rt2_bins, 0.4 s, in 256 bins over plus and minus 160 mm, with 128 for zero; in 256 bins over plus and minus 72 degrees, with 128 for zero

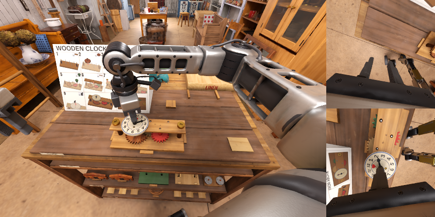R 417 -47 136, 0 0 -100, -100 4 0, 0. L 448 257 189, 0 0 -100, -30 -95 0, 40. Base. Head -23 45. Camera 115 -32 466, 65 -27 -71, -39 -92 0

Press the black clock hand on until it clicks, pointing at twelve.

0 107 98 174 127 128 128 144 128 128 128 128 128 128 163 128 128 128 128 128
